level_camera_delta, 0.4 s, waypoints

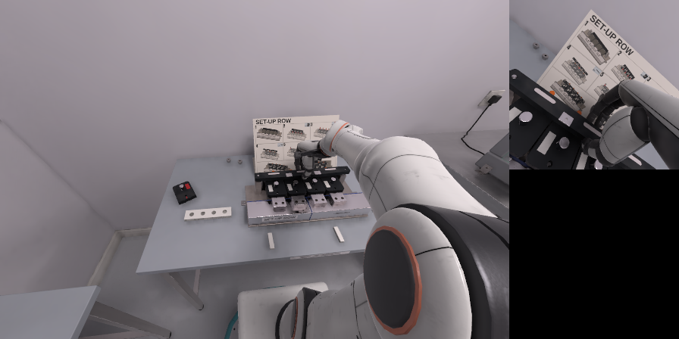R 205 507 551, 2 100 5, -13 -5 99, 33, tips 21 41 176, 33 94 177, 9 95 178, -14 61 80, -31 59 72. Base. Head -6 42. Camera 1457, 0 67 74, 100 0 0

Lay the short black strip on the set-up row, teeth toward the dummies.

R500503499499500502485t500527492i498487497m499481491r500500500l501500500 B500500500
